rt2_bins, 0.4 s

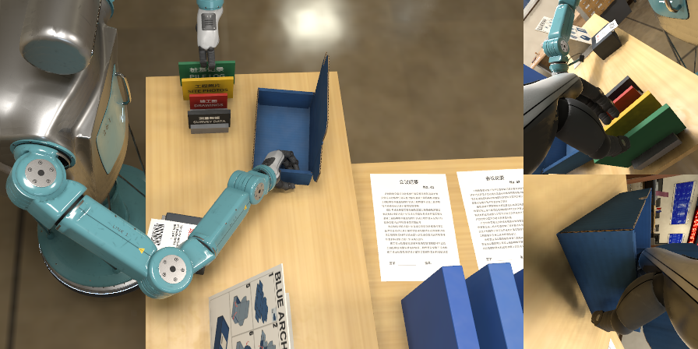R 579 -13 30, 64 3 -77, -3 100 2, 30, tips 15 24 124, 21 69 125, 5 70 125. L 326 245 144, -1 0 -100, -20 98 0, 30, tips 15 -24 125, 22 -69 125, 4 -69 126. Base. Camera 476 -663 1453, 2 41 -91, 99 10 6

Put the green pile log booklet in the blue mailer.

0 115 119 184 128 171 123 174 128 128 128 128 128 128 128 128 128 128 128 128 128 128 128 175 128 128 128 128 128 128 128 128 128 128 128 128
